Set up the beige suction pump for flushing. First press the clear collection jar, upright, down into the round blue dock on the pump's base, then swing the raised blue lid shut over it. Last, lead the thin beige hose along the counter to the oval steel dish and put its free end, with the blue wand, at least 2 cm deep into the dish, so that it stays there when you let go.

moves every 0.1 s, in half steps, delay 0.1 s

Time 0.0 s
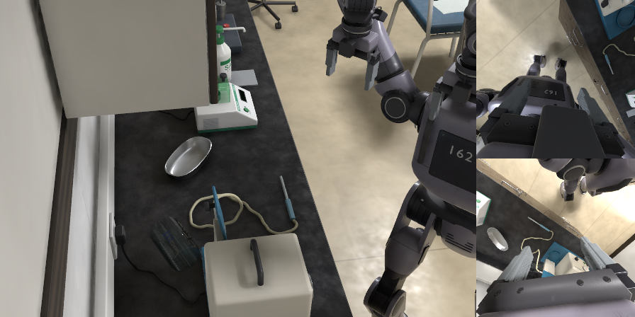C541 R570714561500600500580500440094e581694624 L619710511500600500420500560094e685682498

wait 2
R497502494496502499500
R492504487492506497500
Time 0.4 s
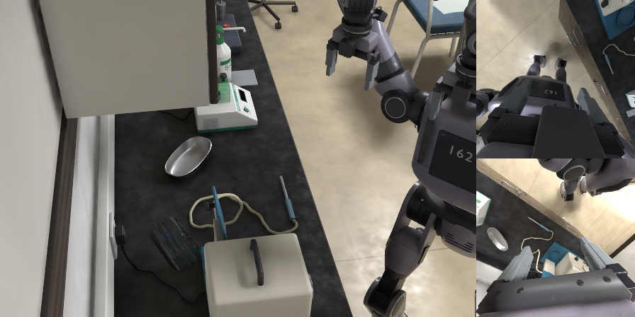C541 R570714561500600499580500440094e581694624 L619710511500600500420500560094e685682498

R486506482485512496500
R480506472479516493500
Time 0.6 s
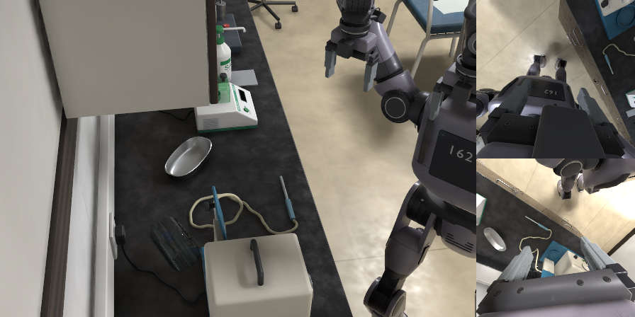C541 R569714560502600495578496438094e580694624 L619710511500600500420500560094e685682498

R475506465472520490500
R468506458468526486500
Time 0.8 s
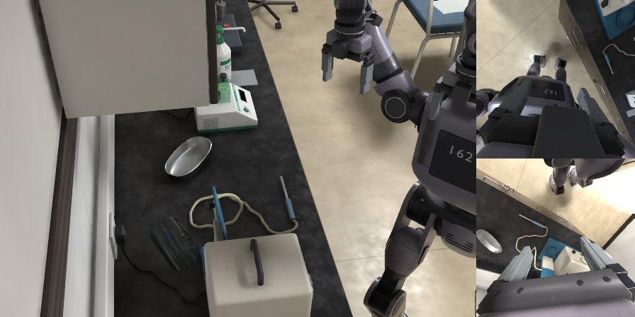C541 R567715556504599486574488434094e579696625 L619710511500600500420500560094e685682498

R461504451464530485500
R455502445459534481500e480528515
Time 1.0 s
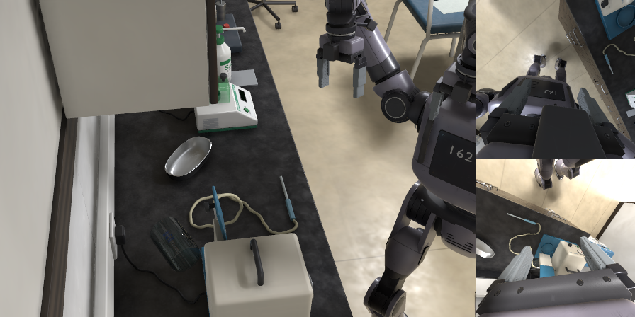C541 R563716552508596474566475429094e576698626 L619710511500600500420500560094e685682498

R448498442454538476500e478532517
R438492440452544472500
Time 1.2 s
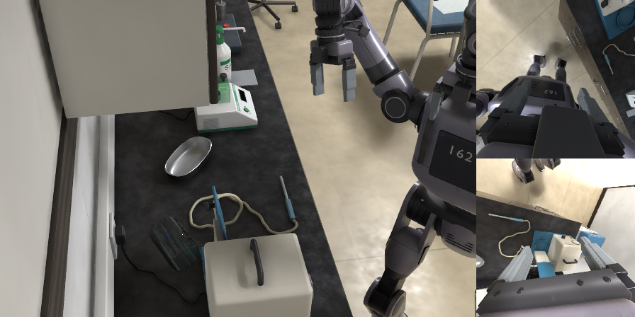C541 R558716545510590458553459426094e574701627 L619710511500600500420500560094e685682498

R428488441449546466500
R418486442447548463500
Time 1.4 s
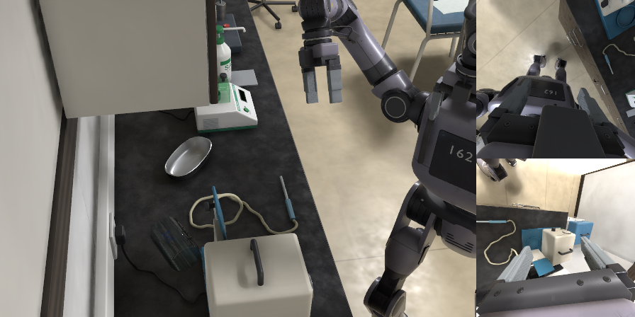C541 R551715539511580441535441427094e571705629 L619710511500600500420500560094e685682498

R408484445446552457500
R399482453445552453500e471550510
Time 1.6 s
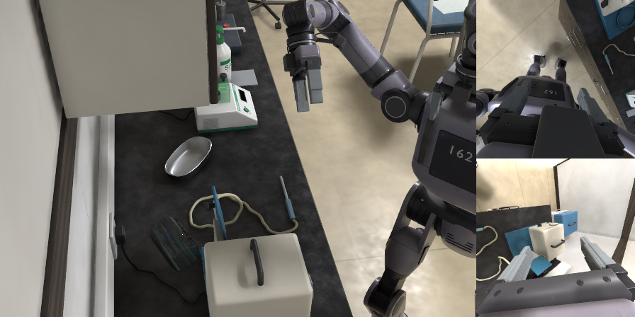C541 R542713533510565424512424437094e567710630 L619710511500600500420500560094e685682498

R390484462445552449500
R381490471444552445500
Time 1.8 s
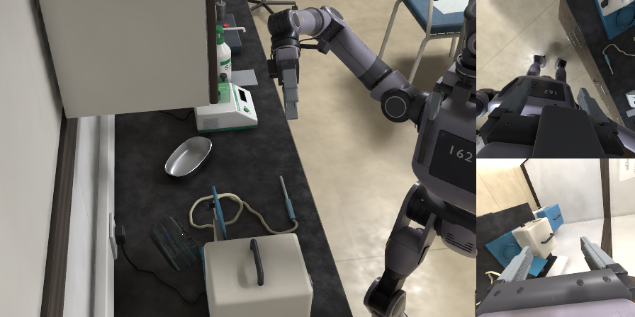C541 R530711528504547412486413453094e564716631 L619710511500600500420500560094e685682498

R374500480444552443500
R372510491444552441500
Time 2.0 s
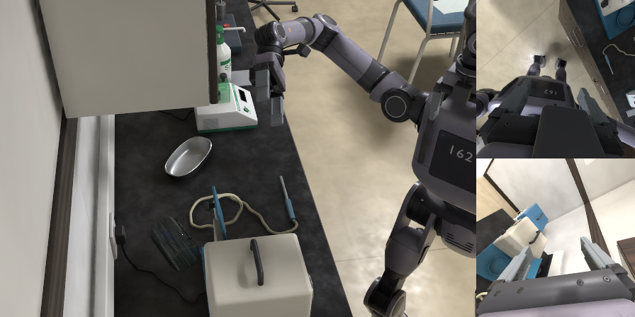C541 R517710525495527404460411477094e560722632 L619710511500600500420500560094e685682498

R371518503444550441500
R374530510444548443500
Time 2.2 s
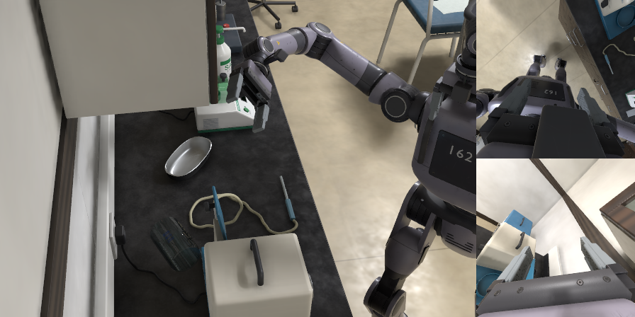C541 R503712525481510402439421504094e557728632 L619710511500600500420500560094e685682498

R379544518444544445500
R386558523447542446500
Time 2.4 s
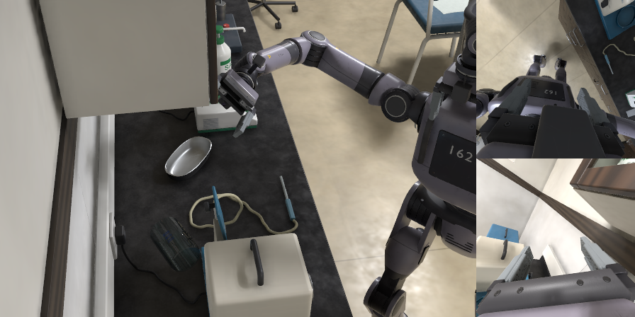C541 R487717527461493408425444536094e554738631 L619710511500600500420500560094e685682498

R397568528449542448500
R409574530451540452500
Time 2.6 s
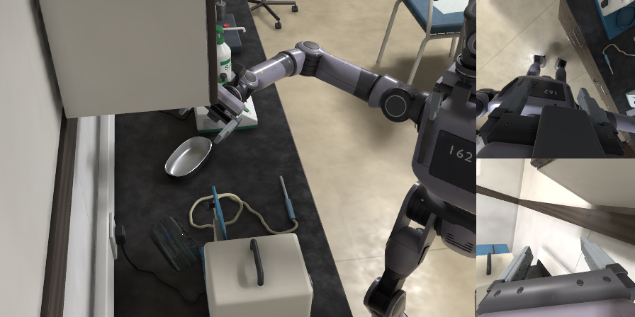C541 R478722529449487415423462551094e552742630 L619710511500600500420500560094e685682498

R423578530452536456500e486558482
R435582531457534461500e492550485
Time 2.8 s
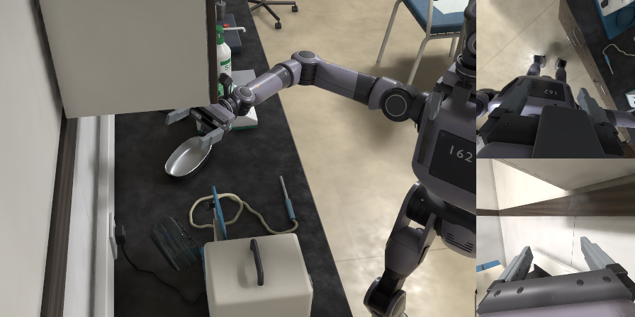C541 R466733533432482429429492570094e550752627 L619710511500600500420500560094e685682498

R450580531459532467500e494544485
R459578530464530470500e494540483
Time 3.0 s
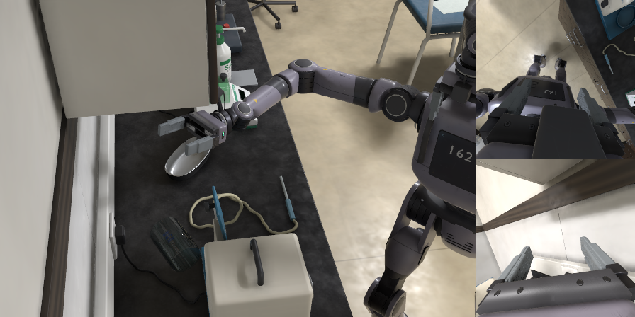C541 R462739536424482437435507576094e550754626 L619710511500600500420500560094e685682498

R469574526468526474500e496536484
R479568521473524479500e498532486
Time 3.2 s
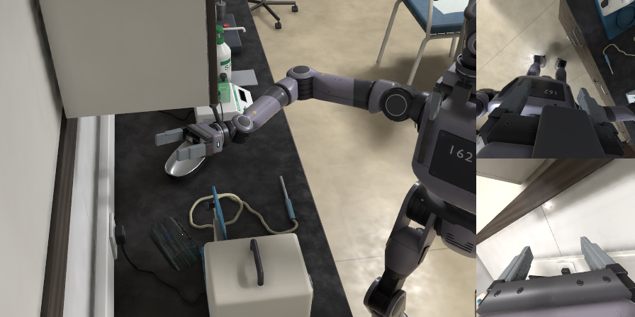C541 R458748539416482448445524580094e549759624 L619710511500600500420500560094e685682498

R486560518478520483500e498530486
R490548515482516486500e498522488
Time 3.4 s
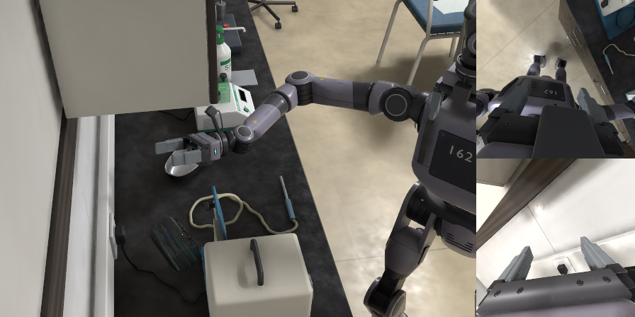C541 R456755541411484457454535581094e548762623 L619710511500600500420500560094e685682498

R494538513487514490500e499516490
R497528508489510493500e499512492
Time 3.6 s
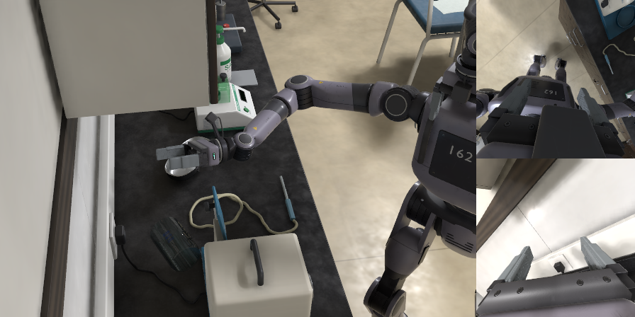C541 R455760543408486463460543581094e548765621 L619710511500600500420500560094e685682498

R501518504493506495500
hold
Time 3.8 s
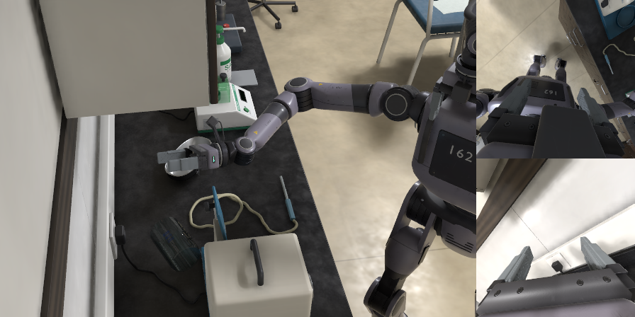C541 R455763543407487466464547581094e548766620 L619710511500600500420500560094e685682498

hold
hold
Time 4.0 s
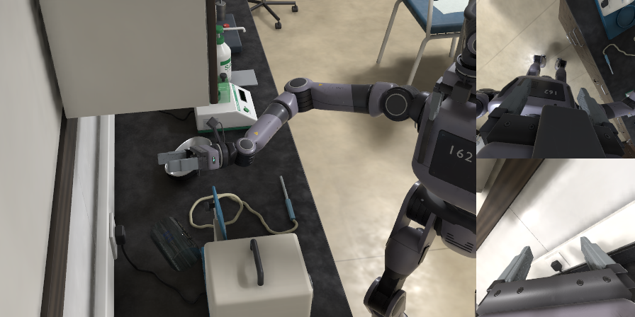C541 R455763543406487467465547581094e548766620 L619710511500600500420500560094e685682498

R498512498494504489500
R497526496488506473500
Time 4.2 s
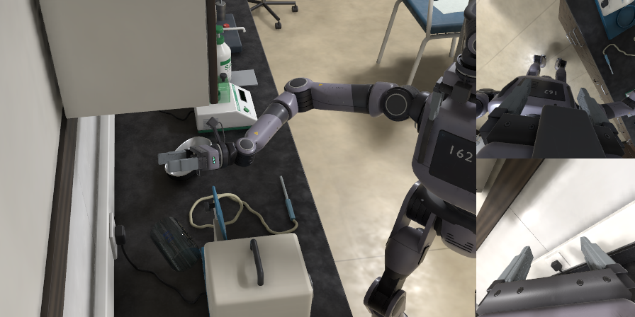C541 R455763543406488467466548581094e548766620 L619710511500600500420500560094e685682498

R499540494485508462500
R501546494484510454500
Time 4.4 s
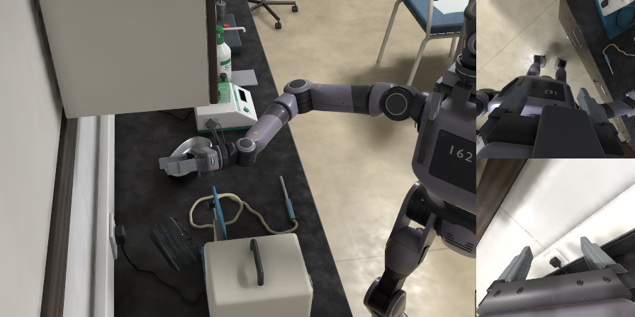C541 R454767543405498470474556579094e548767619 L619710511500600500420500560094e685682498

R503550492483512450500
R503550490481512450500
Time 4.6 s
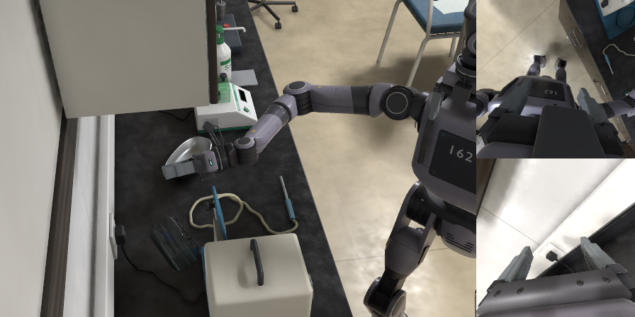C541 R455772542404513474488564576094e547767617 L619710511500600500420500560094e685682498

R505552489481510450500
R505552491481510450500
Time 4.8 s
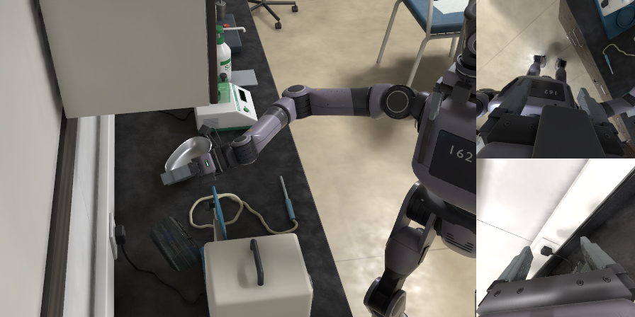C541 R455778541407529476504570571094e546769614 L619710511500600500420500560094e685682498

R507550491481510448500
R509550489481510448500
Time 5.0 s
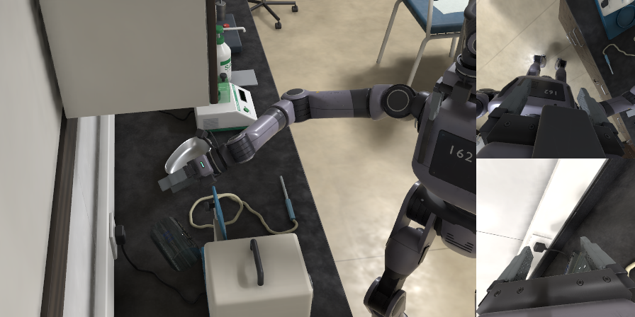C541 R456783540413544477520573565094e545770611 L619710511500600500420500560094e685682498

R509548489481512450500
R509548489483512450500
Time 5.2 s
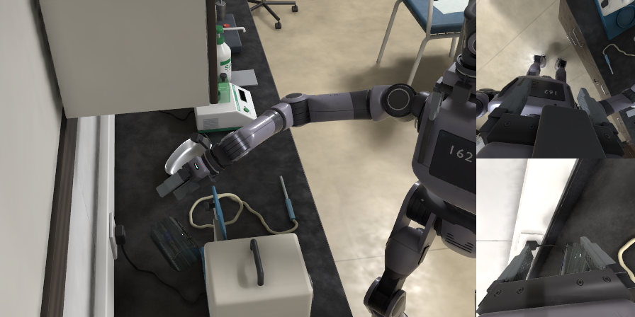C541 R457790538425562476540571557094e544771605 L619710511500600500420500560094e685682498

R509546489483510450500
R510544487482510452500
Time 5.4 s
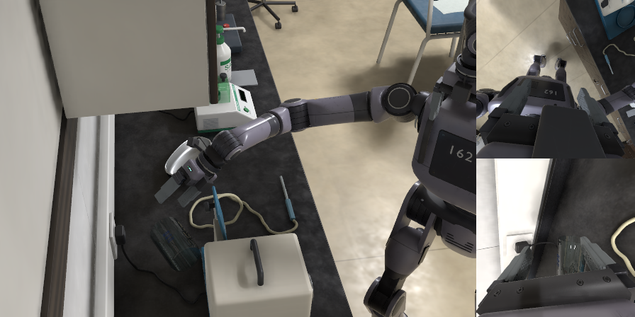C541 R457794537434571475552567553094e543771603 L619710511500600500420500560094e685682498

R511534489485510462500
R507524493490506473500
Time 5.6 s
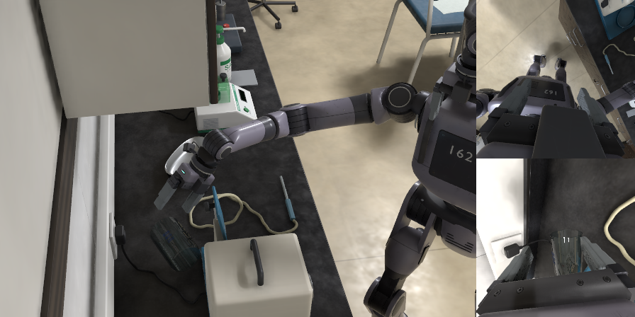C541 R458798536446579472565561546094e542772597 L619710511500600500420500560094e685682498

R504512497
hold
